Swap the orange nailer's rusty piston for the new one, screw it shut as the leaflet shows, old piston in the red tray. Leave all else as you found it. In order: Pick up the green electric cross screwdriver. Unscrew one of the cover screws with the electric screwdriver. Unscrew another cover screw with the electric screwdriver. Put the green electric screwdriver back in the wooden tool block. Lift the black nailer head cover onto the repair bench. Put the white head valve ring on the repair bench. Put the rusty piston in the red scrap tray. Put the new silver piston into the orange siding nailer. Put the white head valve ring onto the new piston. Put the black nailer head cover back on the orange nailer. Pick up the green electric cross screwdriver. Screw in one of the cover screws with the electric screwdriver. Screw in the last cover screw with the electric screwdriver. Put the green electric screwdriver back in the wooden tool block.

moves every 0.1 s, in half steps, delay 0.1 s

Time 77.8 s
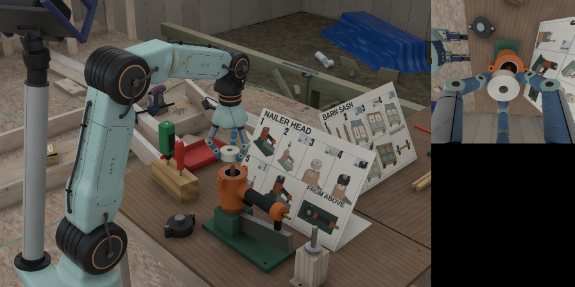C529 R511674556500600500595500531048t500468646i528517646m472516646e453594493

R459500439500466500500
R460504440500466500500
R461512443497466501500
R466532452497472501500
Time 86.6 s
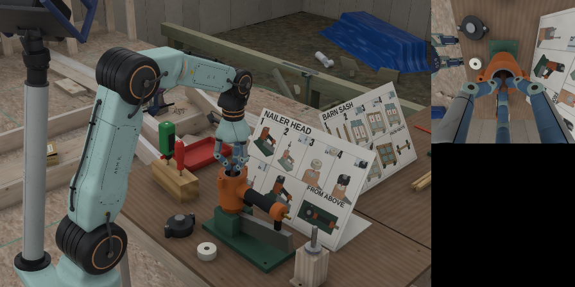C529 R514687560500600500598500522008t500489646i511507646m490506646e458597499

R500440500t500516491i480487486m520489487
R500424500t500518489i478485483m522488484
R500410500t500520488i475484481m524486482
R502400501
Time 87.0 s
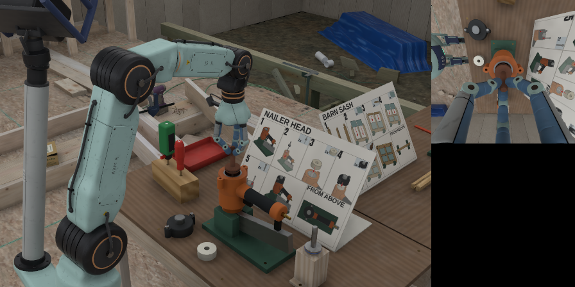C529 R514671560500600500598500522008t500489646i511507646m490506646e456596497

R502394501
R500398504500500500500
R496416518499496497500
R490444538499490493500
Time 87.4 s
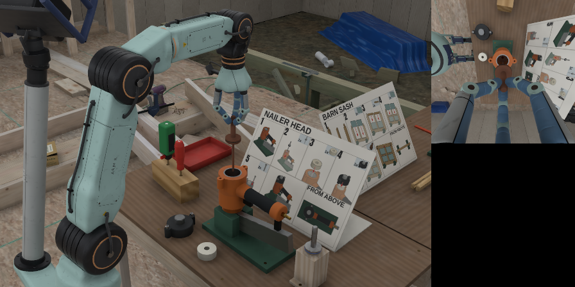C529 R514649561501600500597499522007t500489646i511507646m490506646e455596496

R484486559497482487500
R477524573496476485500
R473542585495472482500
R473546590496470480500
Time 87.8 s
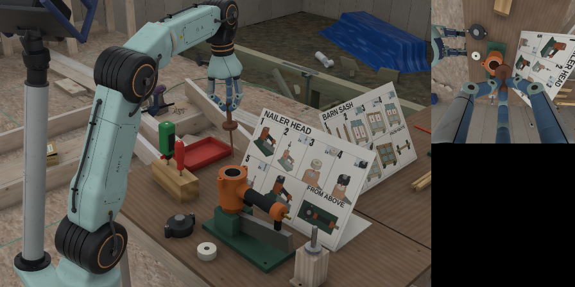C529 R510648574511599499593490537007t500489646i511507646m490506646e457597502

R473548591497470479500
R472548589497470479500
R471548590498470481500
R473546590498470481500
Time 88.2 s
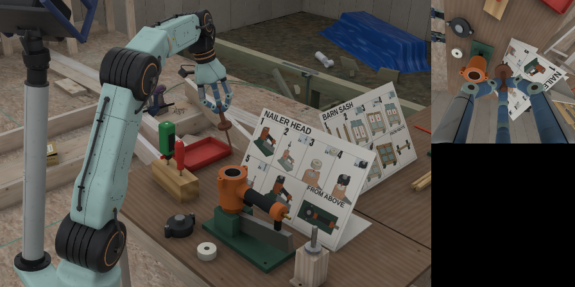C529 R505658594526596500579479557007t500489646i511507646m490506646e457601512

R473548590497470479500
R473548590497470479500
R473548590499470479500
R473550590499468479500
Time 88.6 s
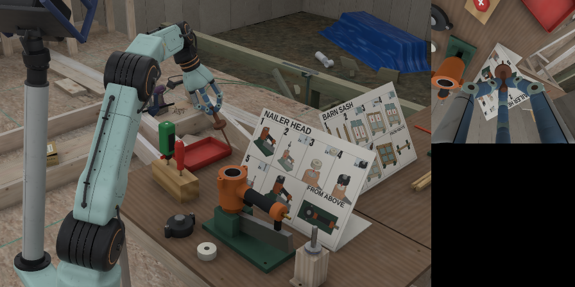C529 R499668615540591504561470574007t500489646i511507646m490506646e455607525

R475548590496468480500
R475548590496470480500
R473550590499470479500
R474548588499470479500
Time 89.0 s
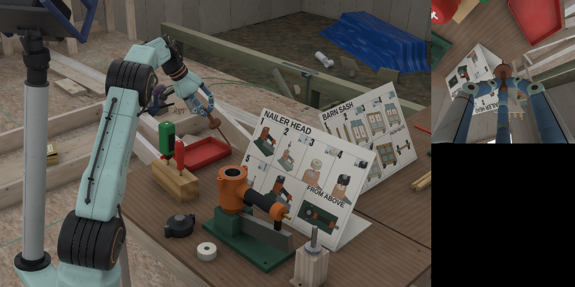C529 R494678632550586511540466585007t500489646i511507646m490506646e452617539

R476548589497470479500
R476550589497468479500
R477548587499470479500
R477546582499472479500
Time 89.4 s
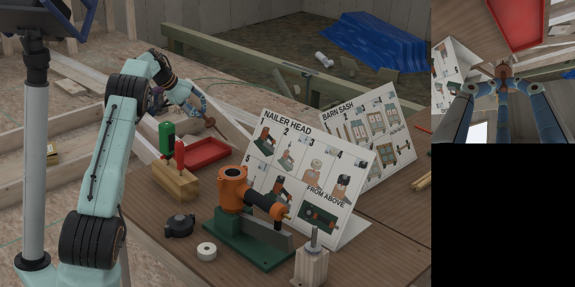C529 R488689655560577523511464593007t500489646i511507646m490506646e447630552

R485544562499478484500
R491544540500486491500
R497546519500492496500
R500548504
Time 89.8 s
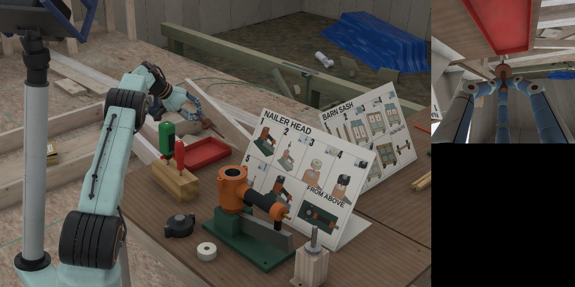C529 R484699667563571531495465593007t500489646i511507646m490506646e443644561

R502536501
R502518501
R500506500
hold
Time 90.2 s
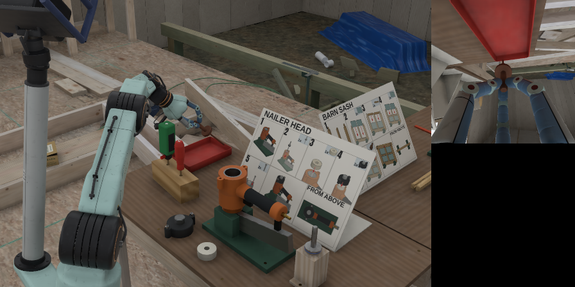C529 R485706667563571531494465593007t500489646i511507646m490506646e443647562

hold
R501510498t500519489i476484481m523487483
R499522497t500517490i478485483m521488485
R498530499t500516491i479486484m520489486
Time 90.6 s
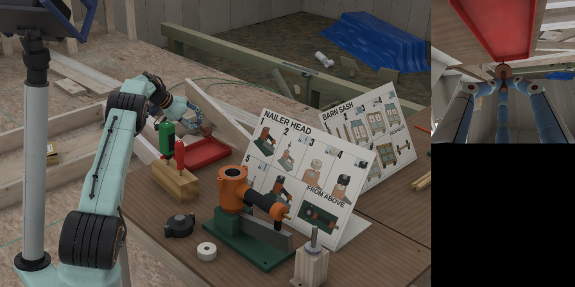C529 R485707667563571531494465593007t500489646i511507646m490506646e444647562

R498532499i480486485m519490487
R497532496t500515492i480487486m518490488
R494530495i481487486
R484532492
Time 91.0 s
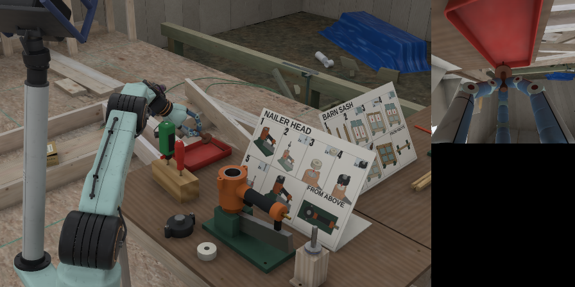C529 R484714667563571531494465593008t500489646i511506646m490506646e444648563

R477538488t500515492m517490489
R477540488t500512494i483490489m513492492
R479542489t500510495i485492491m509494495
R482538491
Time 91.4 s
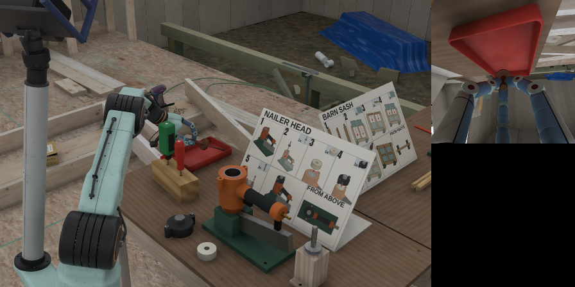C529 R479723664564570531493464593008t500488647i512506647m491505644e442648563

R486534493t500511494m508495496
R489530495
R491530496
R493526496
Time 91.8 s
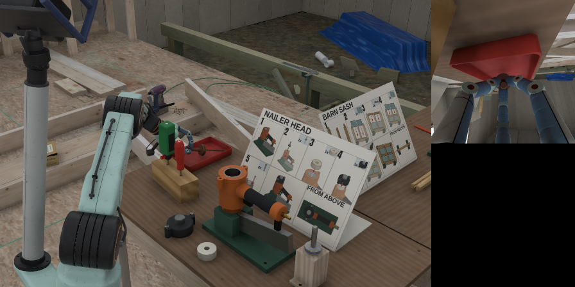C529 R477730663564570531493464593010t500487647i513506647m490506645e441650564

R495520497
R496510498
Rt501513494i482491489m509493496
Rt501515492i480490487m511492494
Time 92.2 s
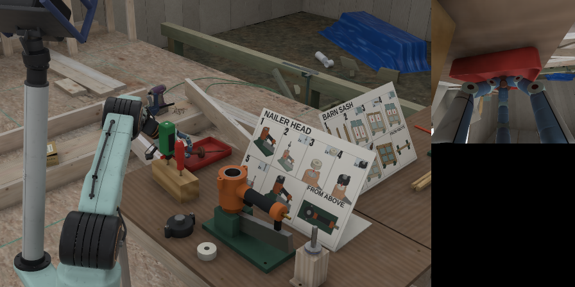C529 R476733663564570532493464593010t500487647i513506647m490506645e440652565

Rt501516491i479489485m513491493
R500500500500500500500t501517491i478488485
Rt501517491m513490493
Rt501517491
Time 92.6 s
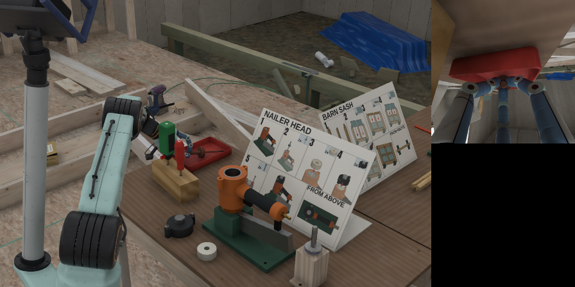C529 R476733663565569532493464593010t500487647i512507647m490506645e440652565

R500502500
R500500500500500500500
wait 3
Rt501516491i479488485m512491493
Rt500508496i489494494m506496497
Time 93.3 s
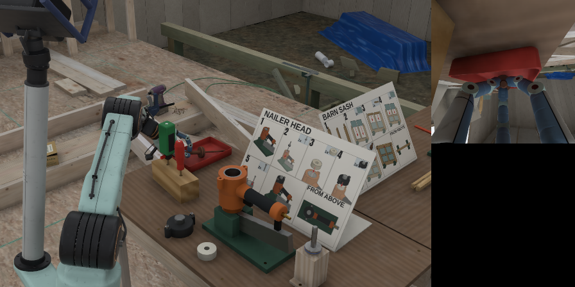C529 R476733663565569532493463593010t500487647i513507647m490506645e440652565

Rt500499500i501500500m499500500
Rt500498500i502501500m498501500
Rt500496500i503502500m496502500
Rt500496499i503502499m496503500
Rt500497500
Rt500498500i501501500m499501501
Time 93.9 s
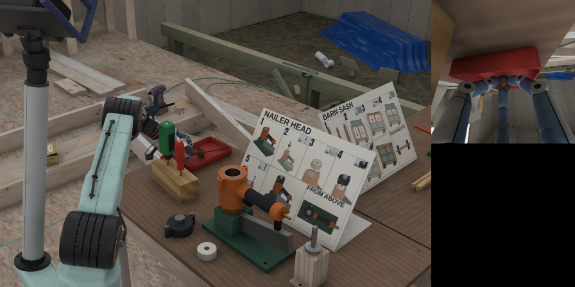C529 R476733663565569532493464593018t500482647i516509647m487508645e440652565

Rt500499500m499500501
R496494498499500502500m499500501
R493486496498502504500i499500500m498500501
R490474493m499501501
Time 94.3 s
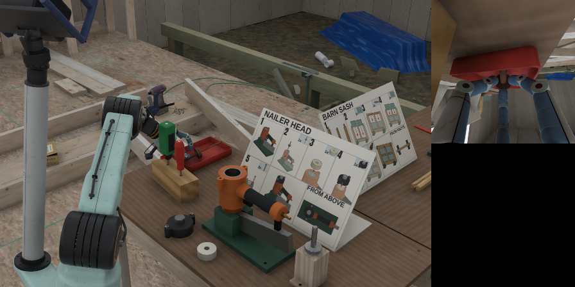C529 R475732662564570532493464593021t500481647i517509647m485508646e440651564

R487462491
R484450492
R487436494i501500500m499501500
R503422490501502503500t500498500i502501500m497501500
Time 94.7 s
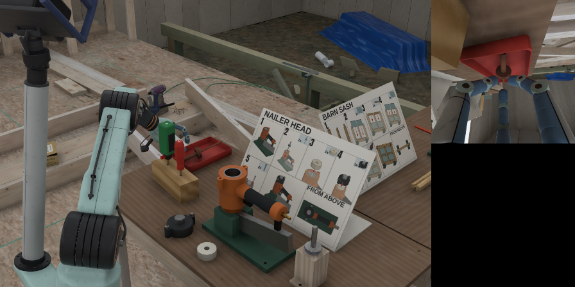C529 R472724661564570531494464593021t500481647i516509647m485509647e439645562

R523412485501508507500
R542410478500514509500t500498500
R555414474501518512500m499501500
R563418471503518513500
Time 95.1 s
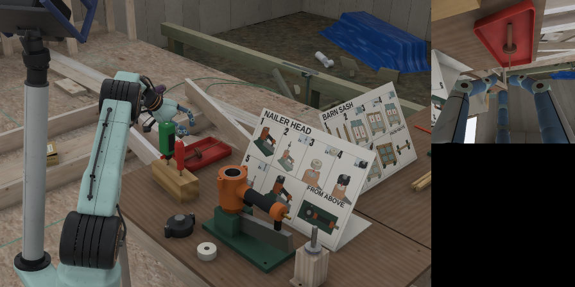C529 R478704657562574527503463593026t500479647i518510647m482510647e442636556

R565418472503518513500
R564422465501518512500
R565428454501518512500
R566438443501520512500
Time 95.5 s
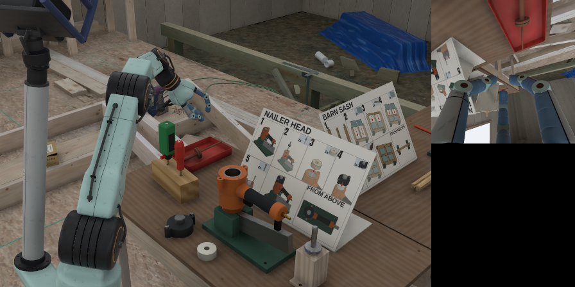C529 R492686649558579521519463591026t500479647i518510647m482511647e448629551

R563454431503520513500
R560470420503520513500
R555482411502524514500
R550494409501524516500
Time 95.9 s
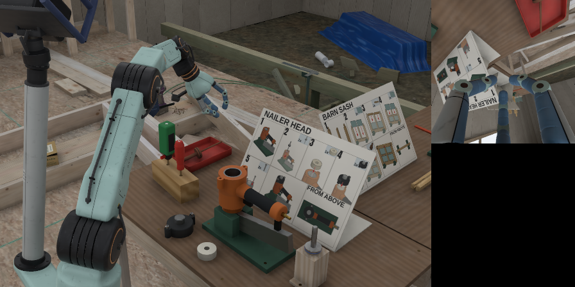C529 R506677633552584514536463586026t500479647i518510647m482511647e455619541

R547502405501522516500
R546504402502520514500
R546504402503520513500
R546504402501520512500
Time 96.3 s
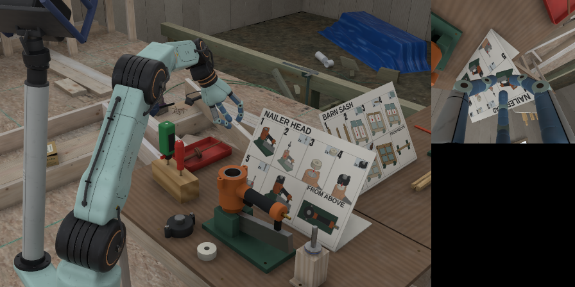C529 R516678611544589508553466578026t500479647i518510647m482511647e460610527

R547504405500518513500
R548506403502518514500
R545506404501520512500
R545504404501520512500
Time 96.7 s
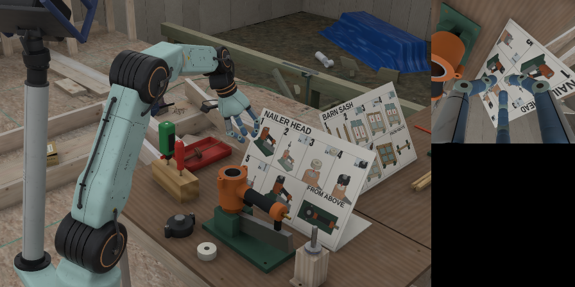C529 R526679590536593504567471568026t500479647i518510647m482511647e462603514

R545504404500518513500
R546506402500518513500
R547506401503520513500
R548504403503520513500
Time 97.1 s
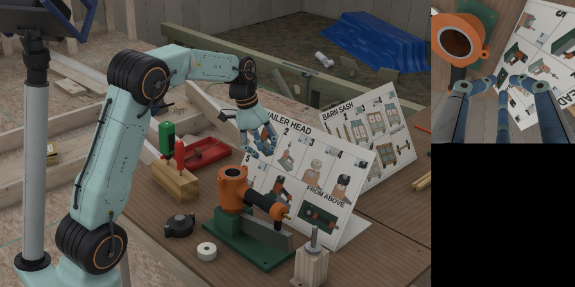C529 R535680571528596501577477559026t500479647i518510647m482511647e463600506

R547506405500518513500
R548506403500518513500
R546506402501520512500
R547506401501520512500
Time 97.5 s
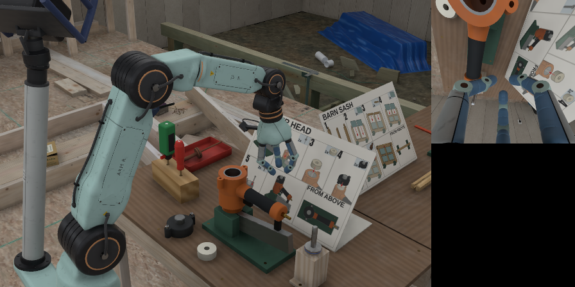C529 R547682547517599500588485545026t500479647i518510647m482511647e465600500

R546506402501518512500
R547506401501518512500
R547506401501520512500
R545506409501518512500
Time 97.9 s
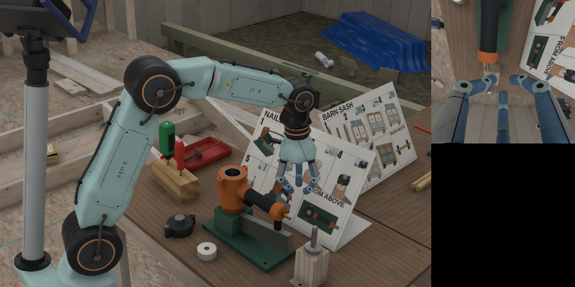C529 R557683525508600500594493532026t500479647i518510647m482511647e471601497

R540506419501518512500
R528516440500512509500
R515532465
R506532487498502499500
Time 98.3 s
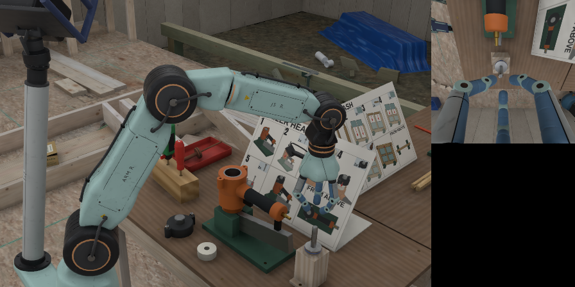C529 R563685510500600501598500522026t500479647i518510647m482511647e480605494

R501522498
R500510500
R500504500
hold
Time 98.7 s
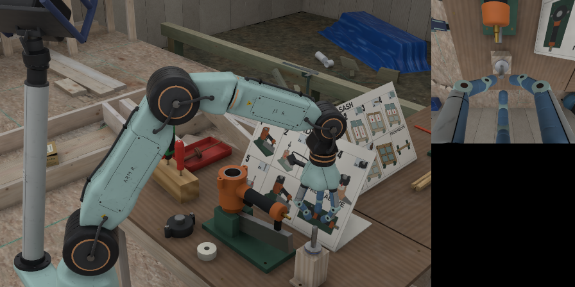C529 R564690508501600500598499521026t500479647i518510647m482511647e481606494

hold
R498510499
R497524496
R497540496
R499546497
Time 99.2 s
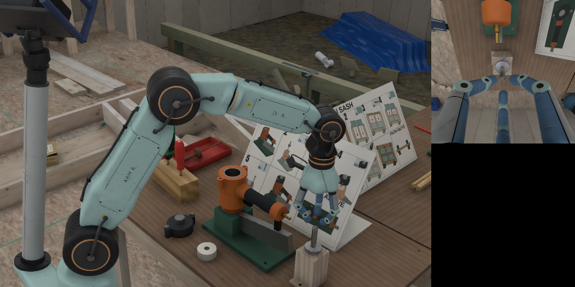C529 R564692508501600500598499521026t500479647i518510647m482511647e481606494

R499542497
R498532499
R500516500
hold
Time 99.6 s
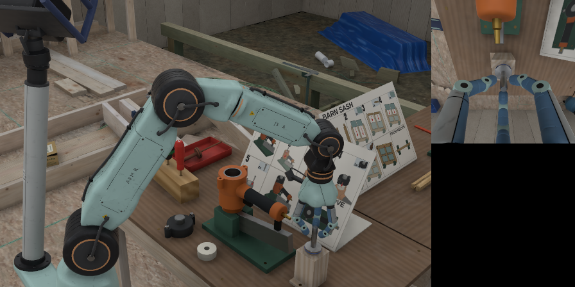C529 R564702508500600500598499521026t500479647i518510647m482511647e484607494

hold
Rt500506500i495497500m504497500
hold
Rt500506500i495497500m505497500
Rt500506500i494497500m505497500
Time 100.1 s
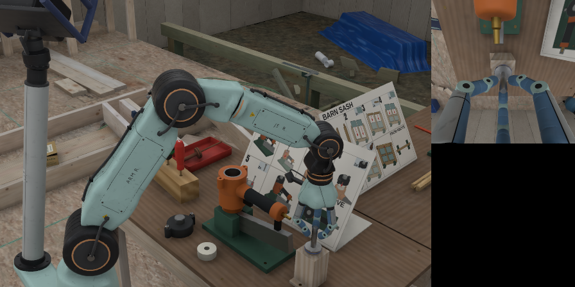C529 R564702508501600500598499521019t500483647i515509647m484509647e484607494

Rt500506500i495497500m505497500
Rt500506500i494497500m505497500
Rt500505497i493496496m506497497
R500500500t500513492i483490488m517491489
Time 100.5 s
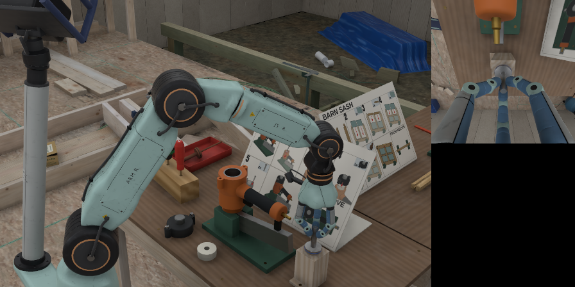C529 R564702508501600500598499521011t500488648i512507648m488507648e484607494

Rt500521486i473484479m526485480
Rt500523485i471483476m528484477
Rt500517490i477487484m522488485
Rt500515491i479488485m520489486
hold
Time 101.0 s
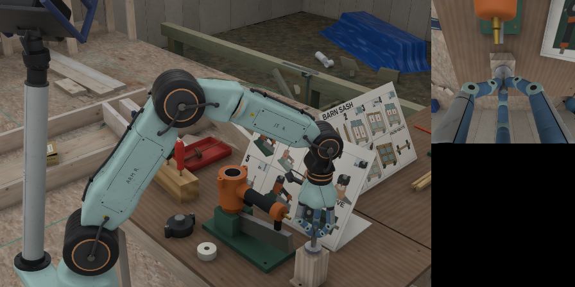C529 R564702508501600500598499521008t500489646i511506647m489506646e484607494

hold
R500488500
R500474500
R500462500
R500452500
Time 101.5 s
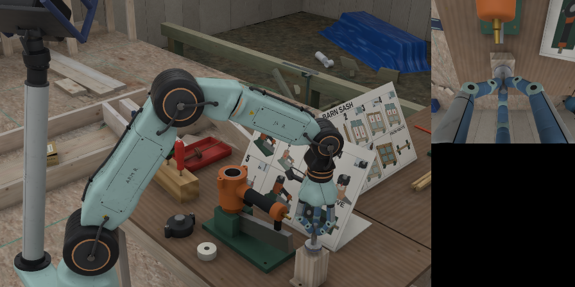C529 R564700508501600500598499521008t500489646i511506647m489506646e483607494

R500434500t500518490i476487483m523488484
R502418501t500520488i474486480m525486481
R502412501t500522486i471484477m528485478
R500412500
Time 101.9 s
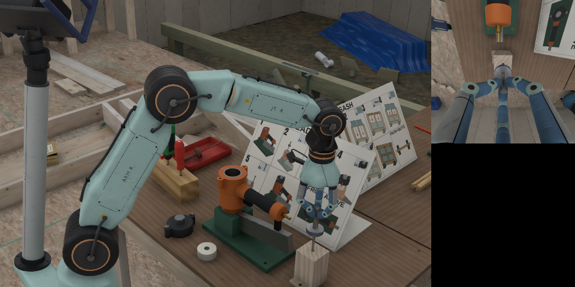C529 R564685508501600500598499521008t500489646i510506647m489506646e480604493

R496406504t500522487m528485479
R487404513
R475410528
R463414542499500502500
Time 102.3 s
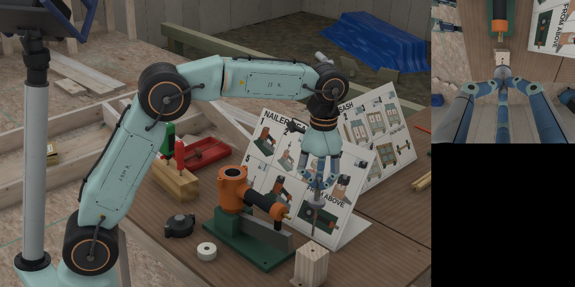C529 R563667508501600500598499521007t500489646i510506647m489506646e476603493

R451426554
R443440561
R435460568
R432480574499498502500
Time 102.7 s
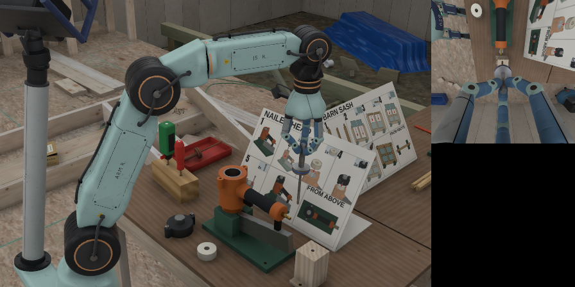C529 R552648520501600499598499521007t500490646i510506647m489506646e470600494

R429492576
R428498578
R426500577501500503500
R426500577
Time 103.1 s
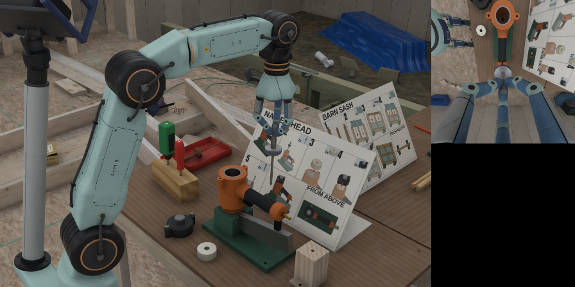C529 R536646537501600498598500522007t500490646i510506647m489506646e461597495

R428500578
R429502576
R441512565
R455526551
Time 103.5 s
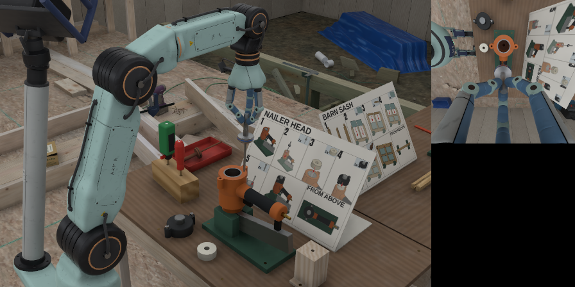C529 R522646551500600498598500522007t500490646i510506647m489506646e457596496

R474546530501500503500
R491558509
R498558499
R501550498
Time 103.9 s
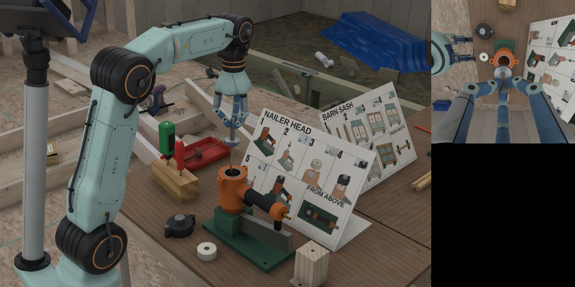C529 R514655561499600498598501522007t500490646i510506647m489506646e456596497

R500534500
R500518500
hold
hold
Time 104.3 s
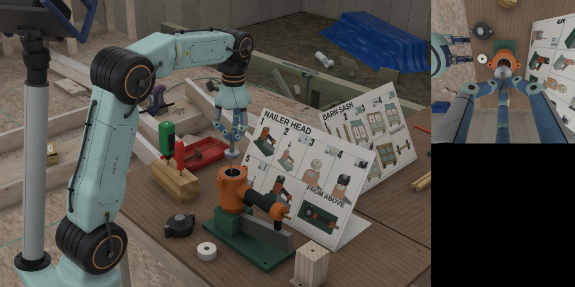C529 R514663560499600498598501522007t500490646i510506647m489506646e456596497

hold
R500502500501500498500
R500506500502500496500
R498510499504500497500
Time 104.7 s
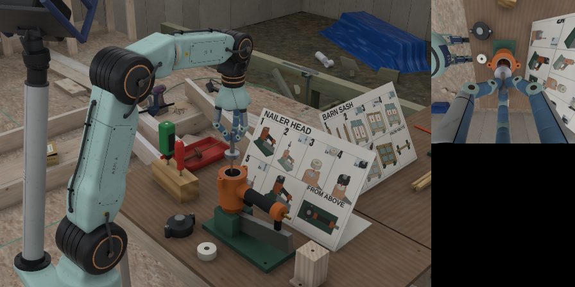C529 R514664560500600499598500522007t500490646i510506647m489506646e456596497

R500510500504500497500
R500510500
R500510500
R500512500
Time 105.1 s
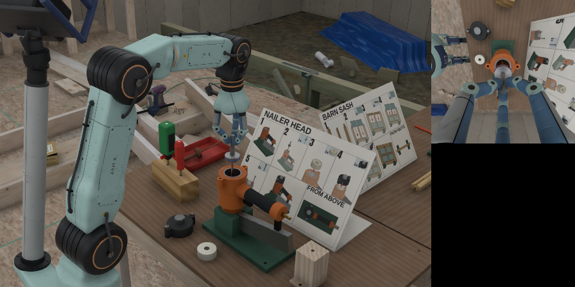C529 R514666560501600501598498522007t500490646i510506647m489506646e455595496

R500512500t500521487i471485477m528486478
R500510500503500499500
R500510500
R499510497
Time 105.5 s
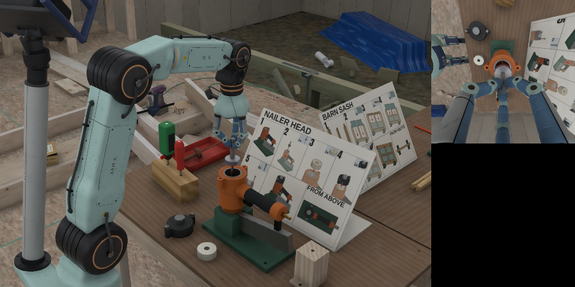C529 R514669561502600502598498522007t500490646i510506647m489506646e455595496

R500510500
R500510500
R500512500
R500510500
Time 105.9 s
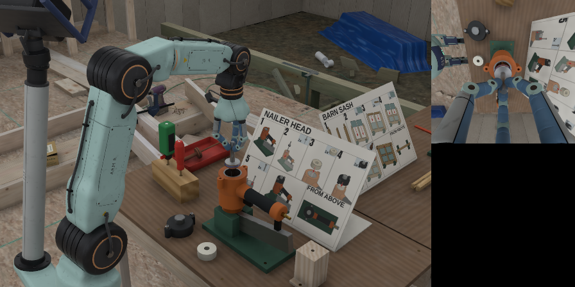C529 R514671560502600502598498522007t500490646i510506647m489506646e455595496

R500510500
R500512500
R500512500
R500510500
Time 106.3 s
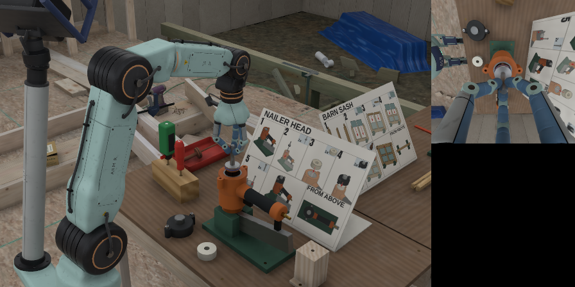C529 R514674560502600502598498522007t500490646i510506647m489506646e455595496

R500510500
R500510500
R501510498
R501510498
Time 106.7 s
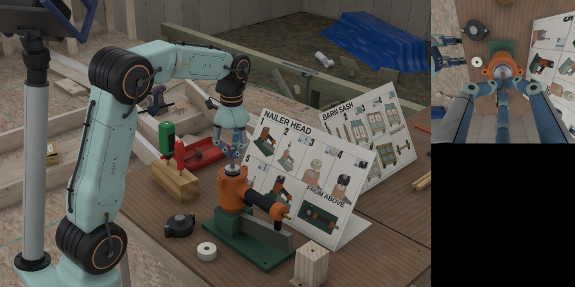C529 R514676561502600502598498522007t500490646i510506647m489506646e456596496

R500508500
hold
hold
R500510500
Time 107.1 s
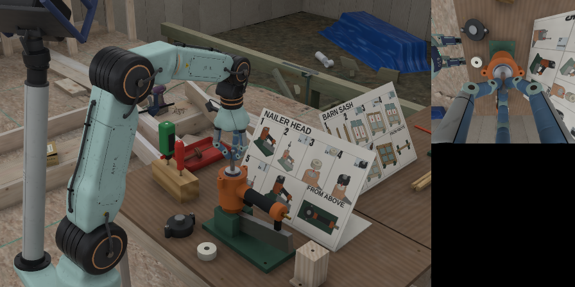C529 R514678560502600502598498522007t500490646i510506647m489506646e456596497

R500524500
R498536499
R498540499
R500538500
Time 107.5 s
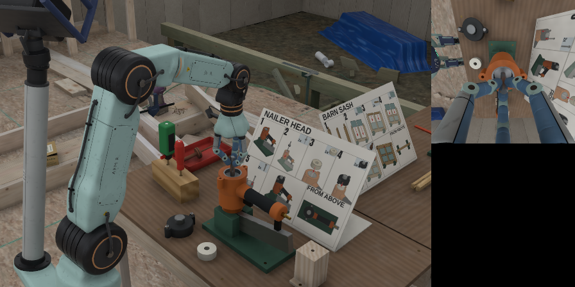C529 R514684560502600502598498522007t500490646i510506647m489506646e457596497

R500530500
R500520500
R500512500
R500506500
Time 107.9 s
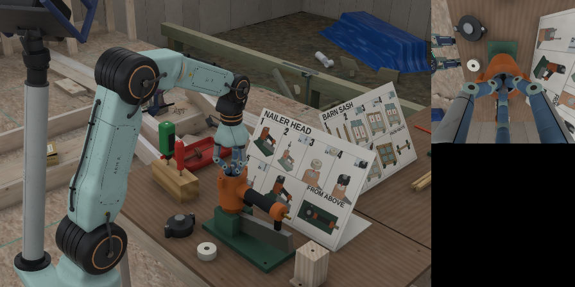C529 R514690560502600502598498522007t500490646i510506647m489506646e458597499

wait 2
Rt500511495i484492490m516493491
Rt500501500i499500500m501500500
Rt500498500i502501500m498501500
Rt500496500i503502500m497502500
Rt500496499m497501499
hold
